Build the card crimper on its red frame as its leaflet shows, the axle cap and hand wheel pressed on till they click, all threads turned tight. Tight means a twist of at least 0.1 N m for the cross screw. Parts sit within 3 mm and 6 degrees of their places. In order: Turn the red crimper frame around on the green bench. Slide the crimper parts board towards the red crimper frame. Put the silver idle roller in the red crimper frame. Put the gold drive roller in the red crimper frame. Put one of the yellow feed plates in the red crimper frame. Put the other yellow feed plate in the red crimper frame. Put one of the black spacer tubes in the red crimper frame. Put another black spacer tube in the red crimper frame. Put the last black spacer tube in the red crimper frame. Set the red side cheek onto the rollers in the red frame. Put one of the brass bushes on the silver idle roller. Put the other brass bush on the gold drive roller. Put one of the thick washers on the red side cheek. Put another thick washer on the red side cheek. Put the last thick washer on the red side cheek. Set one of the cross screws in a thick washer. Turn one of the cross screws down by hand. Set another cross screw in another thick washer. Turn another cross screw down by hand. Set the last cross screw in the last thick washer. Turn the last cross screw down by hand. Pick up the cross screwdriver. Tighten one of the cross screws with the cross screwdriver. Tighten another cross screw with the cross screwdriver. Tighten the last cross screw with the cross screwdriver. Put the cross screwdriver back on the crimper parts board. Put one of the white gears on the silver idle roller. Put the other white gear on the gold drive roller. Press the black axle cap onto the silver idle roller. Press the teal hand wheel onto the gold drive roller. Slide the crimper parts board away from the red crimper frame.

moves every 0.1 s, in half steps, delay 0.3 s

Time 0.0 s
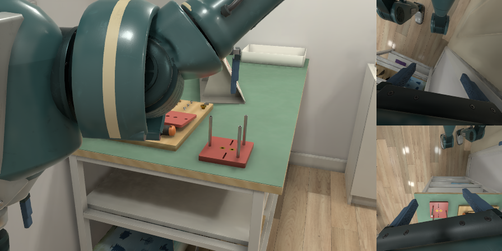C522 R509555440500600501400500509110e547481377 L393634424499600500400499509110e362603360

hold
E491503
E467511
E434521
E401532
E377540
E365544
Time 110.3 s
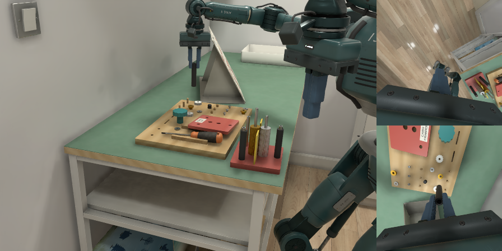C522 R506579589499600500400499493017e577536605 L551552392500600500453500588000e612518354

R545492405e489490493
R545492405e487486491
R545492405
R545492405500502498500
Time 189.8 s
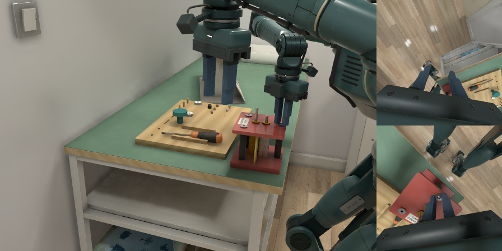C522 R565594489499600499569500427015e561534564 L514551412500600500445500584046e568517364

R500500500500610500500
R500500500500610500500
R500500500500610500500
R500500500500612500500
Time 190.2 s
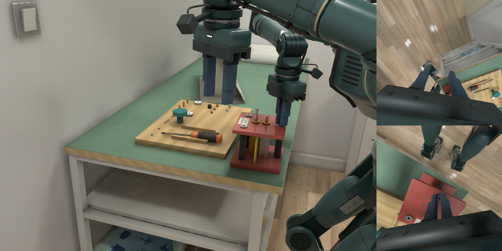C522 R565594489499600499530500405010e561533564 L514551412500600500445500584046e568517364

R500500500500612500500
R500500500500610500500e501486497
R501500502500610500500
R501500502500610500500
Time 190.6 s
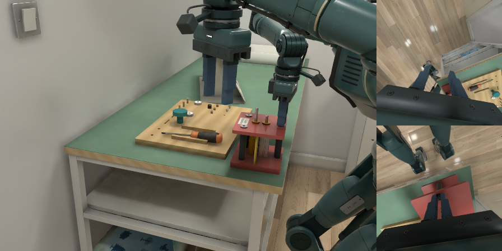C522 R565594489499600500449499414010e561532563 L514551412500600500445500584046e568517364

R501500502500612500500
R501500502498612501500
R501500502500610500500
R501500502500610500500e502486495
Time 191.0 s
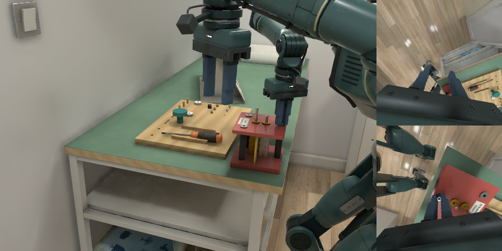C522 R565594489499600500402499479010e561529563 L514551412500600500445500584046e568517364

R501500502500612500500
R501500502500610500500
R501500502500610500500
R501500502500610500500e503482497
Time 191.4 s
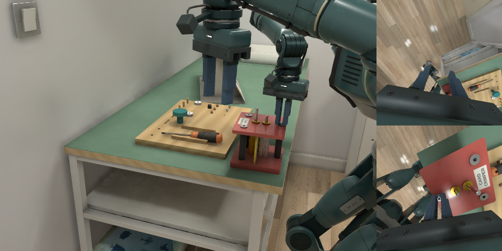C522 R565594489499600500419500558009e561527563 L514551412500600500445500584046e568517364

R501500502500612500500
R501500502500612500500
R501500502500610500500
R501500502500610500500
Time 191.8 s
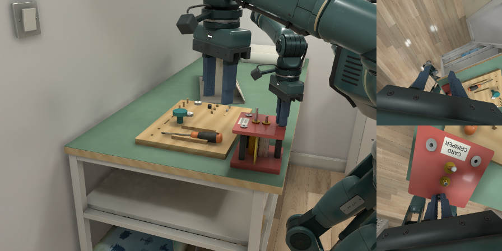C522 R565594489499600500488500599009e562525562 L514551412500600500445500584046e568517364

R501500502500604500500e505480496
R501500502500566500500
hold
hold
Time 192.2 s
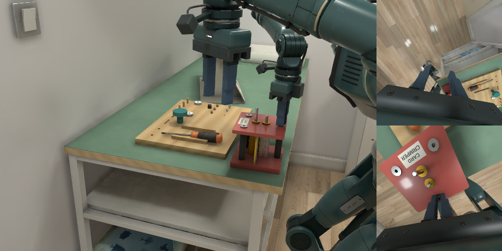C522 R565594489499600500564501576009e562522562 L514551412500600500445500584046e568517364

hold
R501500502500454500510
R501500502500408500506
R500500500500388500500
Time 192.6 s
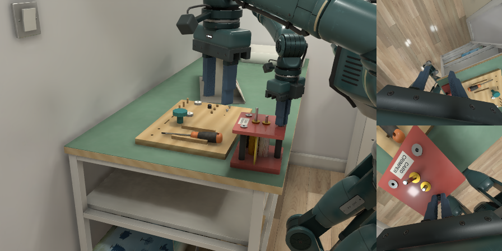C522 R565594489499600499578501562009e563520561 L514551412500600500445500584046e568517364

R500500500501388502500
R499500498501390502500
R500500500502390499500
R500500500502388499500
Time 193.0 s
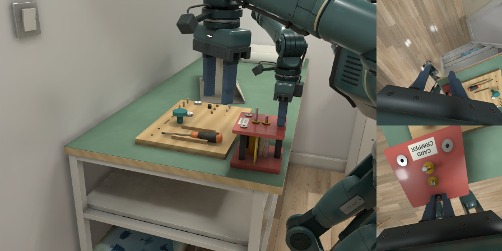C522 R565594489499600499525501597015e562523562 L514551412500600500445500584046e568517364

R500500500500388500500e499508503
R500500500500390500500
R500500500500390500500
R500500500500388500500
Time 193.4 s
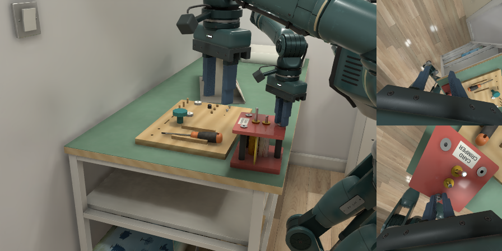C522 R565594489499600500445499583015e561526562 L514551412500600500445500584046e568517364

R500500500500390500500
R500500500500390500500
R500500500500390500500
R500500500502390499500e498506496
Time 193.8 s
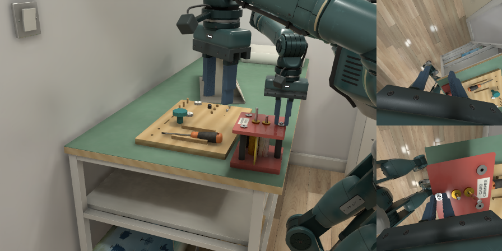C522 R565594489499600500401499515015e561528563 L514551412500600500445500584046e568517364

R500500500502388499500
R500500500500388500500
R500500500500390500500
R500500500500390500500
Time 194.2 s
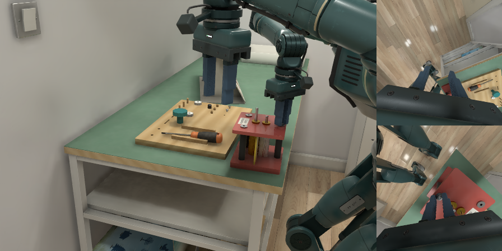C522 R565594489499600500422500438015e561531563 L514551412500600500445500584046e568517364

R499500498500390500500e500500500
R500500500500390500500
R500500500503388501500
R500500500503388501500
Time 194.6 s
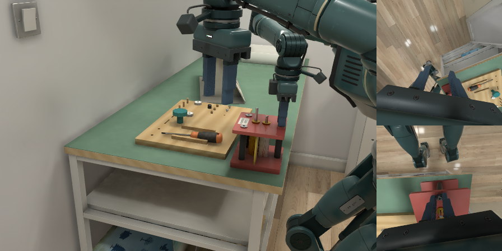C522 R565594489500600499494499400015e561533564 L514551412500600500445500584046e568517364

R500500500500406500485
R500500500500482500500
R500500500500564500500
R500500500500602500500
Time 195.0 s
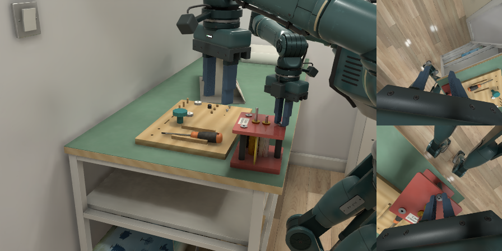C522 R565594489499600500569501427015e560534563 L514551412500600500445500584046e568517364

R500500500500610500500e501488502
R500500500498612501500
R500500500498612501500
R500500500498610501500
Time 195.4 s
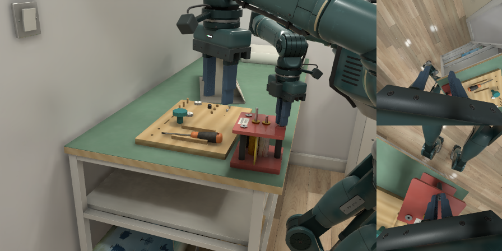C522 R565594489499600500531500405010e560534563 L514551412500600500445500584046e568517364

R500500500499612498500
R500500500499612498500e502486499
R501500502498612501500
R501500502501610502500
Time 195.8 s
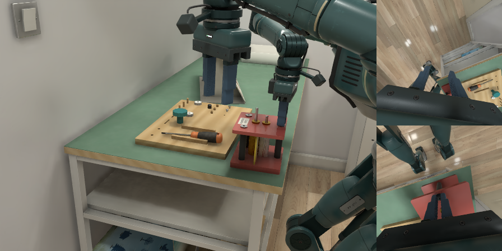C522 R565594489499600500450500413010e561532563 L514551412500600500445500584046e568517364

R501500502500610500500
R501500502500610500500
R501500502500610500500
R501500502500612500500
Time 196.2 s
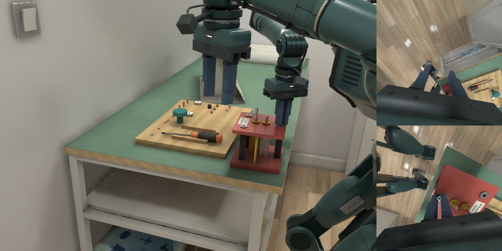C522 R565594489499600500402499479010e561529563 L514551412500600500445500584046e568517364

R501500502500612500500e502484495
R501500502500610500500
R501500502500610500500
R501500502500612500500
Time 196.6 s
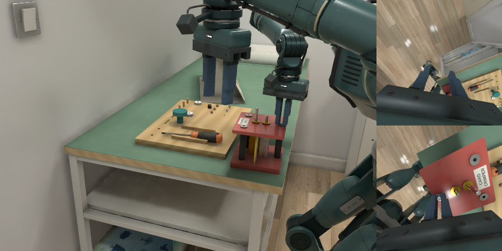C522 R565594489499600500419500558010e561528563 L514551412500600500445500584046e568517364

R501500502500612500500
R501500502500612500500e504480498
R501500502500610500500
R501500502500610500500
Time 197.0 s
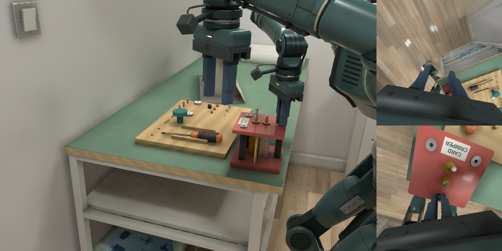C522 R565594489499600499488500599010e562525562 L514551412500600500445500584046e568517364

R501500502500596500510
R501500502500520500505
R501500502502436499500
R500500500500396500500
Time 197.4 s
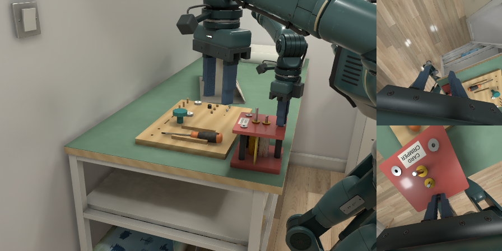C522 R565594489499600499564501577010e562522562 L514551412500600500445500584046e568517364

R499500498500390500500
R500500500500390500500
R499500498500388500500e498506501
R500500500500388500500
